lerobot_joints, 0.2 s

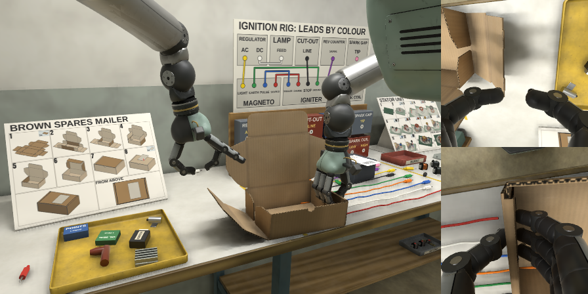R joints 78 26 -112 106 -66 -17 83, 411 -102 55, -1 0 -100, 8 100 0, 3, tips 0 -13 145, 23 8 147, 0 8 146, -23 8 146. L joints 93 58 -109 110 -65 3 42, 471 263 171, -1 -20 -98, 15 97 -20, 22, tips 0 21 129, 23 -101 131, 0 -19 130, -23 -102 130. Torso joints 844. Base. Camera -200 496 416, 89 -38 -25, -39 -92 -1
{"right_j1.pos": 78.2, "right_j2.pos": 25.6, "right_j3.pos": -112.2, "right_j4.pos": 105.8, "right_j5.pos": -66.2, "right_j6.pos": -17.1, "right_j7.pos": 83.1, "right_grip.pos": 3, "right_thumb_x.pos": 0.0, "right_thumb_y.pos": -13.1, "right_thumb_z.pos": 144.6, "right_index_x.pos": 23.0, "right_index_y.pos": 8.3, "right_index_z.pos": 146.7, "right_middle_x.pos": 0.0, "right_middle_y.pos": 8.0, "right_middle_z.pos": 146.4, "right_ring_x.pos": -23.0, "right_ring_y.pos": 7.7, "right_ring_z.pos": 146.2, "left_j1.pos": 92.7, "left_j2.pos": 58.2, "left_j3.pos": -109.1, "left_j4.pos": 110.1, "left_j5.pos": -65.2, "left_j6.pos": 3.4, "left_j7.pos": 42.5, "left_grip.pos": 17, "left_thumb_x.pos": 0.0, "left_thumb_y.pos": 20.8, "left_thumb_z.pos": 128.9, "left_index_x.pos": 23.0, "left_index_y.pos": -100.9, "left_index_z.pos": 130.8, "left_middle_x.pos": 0.0, "left_middle_y.pos": -18.8, "left_middle_z.pos": 130.3, "left_ring_x.pos": -23.0, "left_ring_y.pos": -101.6, "left_ring_z.pos": 130.2, "t1.pos": 844.1, "forward.pos": 0.0, "left.pos": 0.0, "turn_left.pos": 0.0}

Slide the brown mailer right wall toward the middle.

{"right_j1.pos": 78.0, "right_j2.pos": 21.4, "right_j3.pos": -111.3, "right_j4.pos": 101.5, "right_j5.pos": -66.7, "right_j6.pos": -15.9, "right_j7.pos": 81.6, "right_grip.pos": 0, "right_thumb_x.pos": 0.0, "right_thumb_y.pos": 12.6, "right_thumb_z.pos": 130.2, "right_index_x.pos": 23.0, "right_index_y.pos": -6.8, "right_index_z.pos": 139.9, "right_middle_x.pos": 0.0, "right_middle_y.pos": -6.7, "right_middle_z.pos": 139.7, "right_ring_x.pos": -23.0, "right_ring_y.pos": -4.9, "right_ring_z.pos": 139.9, "left_j1.pos": 92.7, "left_j2.pos": 58.2, "left_j3.pos": -109.1, "left_j4.pos": 110.1, "left_j5.pos": -65.2, "left_j6.pos": 3.4, "left_j7.pos": 42.5, "left_grip.pos": 18, "left_thumb_x.pos": 0.0, "left_thumb_y.pos": 21.4, "left_thumb_z.pos": 129.1, "left_index_x.pos": 23.0, "left_index_y.pos": -103.2, "left_index_z.pos": 128.5, "left_middle_x.pos": 0.0, "left_middle_y.pos": -19.6, "left_middle_z.pos": 130.2, "left_ring_x.pos": -23.0, "left_ring_y.pos": -103.4, "left_ring_z.pos": 129.1, "t1.pos": 844.1, "forward.pos": 0.0, "left.pos": 0.0, "turn_left.pos": 0.0}
